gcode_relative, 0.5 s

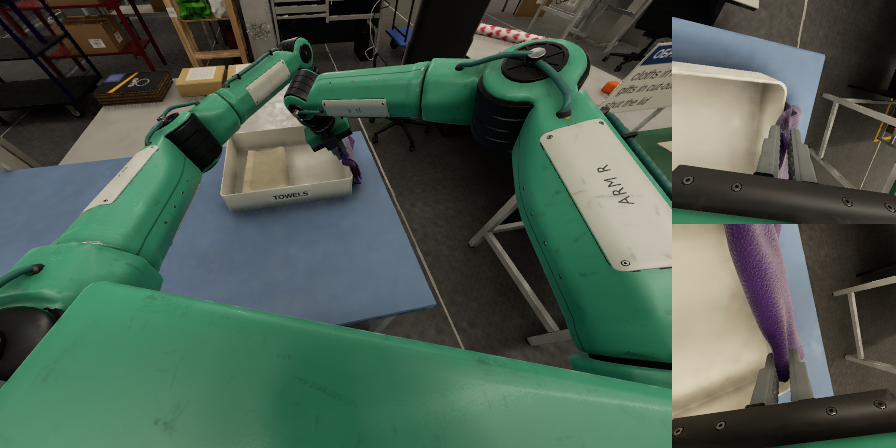R 663 91 126, 30 -36 -88, 25 -86 44, 12. L 839 157 127, 20 -41 -89, 31 -83 45, 10. Base. Head 10 55. Camera 128 15 544, 56 10 -82, 17 -98 0

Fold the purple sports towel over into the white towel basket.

T1 G91 G1 X-12.5 Y30.7 Z-28.0 A1.3 B0.4 C0.0 S6.0
T2 G91 G1 X-12.7 Y32.1 Z-28.1 A1.4 B0.3 C0.0 S6.5
